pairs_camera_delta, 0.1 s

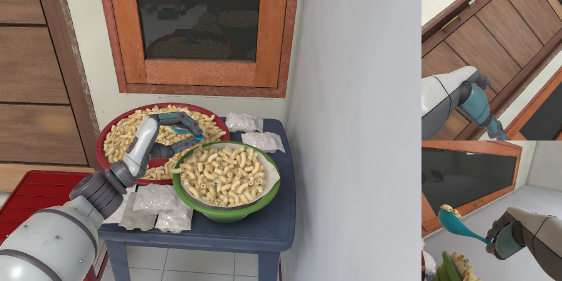R -42 -15 849, 91 -6 42, 2 -98 -19, 0, tips 22 46 153, 33 67 154, 10 65 154. L -819 -159 975, 90 -26 34, 41 75 -52, 119, tips 21 14 152, 30 -130 154, 6 -130 154. Camera 1351, -2 -79 -61

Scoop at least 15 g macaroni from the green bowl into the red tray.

R: position x=-9 y=-38 z=+23 rotation rx=-9.0 ry=+0.1 rz=-4.9 thumb thumb_x=+4 thumb_y=+25 thumb_z=-10 index index_x=-2 index_y=-9 index_z=-4 middle middle_x=-2 middle_y=-13 middle_z=-7 | L: position x=+0 y=+0 z=+0
